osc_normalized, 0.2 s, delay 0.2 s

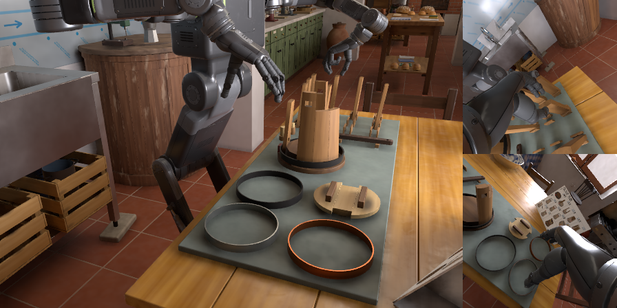R 369 -315 1093, 0 0 -100, 87 49 0, 96, tips 15 -12 123, 21 106 124, 4 106 125, -13 107 122, -28 104 102. L 195 424 991, -7 -3 -100, 95 29 -7, 30, tips 15 -24 124, 24 -69 125, 6 -69 125, -10 -40 66, -22 -39 60. Base. Camera 876 -950 1315, -61 68 -41, 75 66 -2

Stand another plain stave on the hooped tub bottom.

[0.000, 0.000, 0.000, 0.000, 0.000, 0.000, -1.00, 0.000, 0.000, 0.000, 0.000, 0.000, 0.000, 0.000, 0.000, 0.000, 0.000, 0.000, 0.000, 0.000, 0.000, 0.000, 0.002, 0.002, -0.004, 0.000, 0.000, 0.000, 0.37, 0.000, 0.000, 0.000, 0.000, 0.000, 0.000, 0.000, 0.000, 0.000, 0.000, 0.000, 0.000, 0.000, 0.000, 0.000, 0.000, 0.000, 0.000]
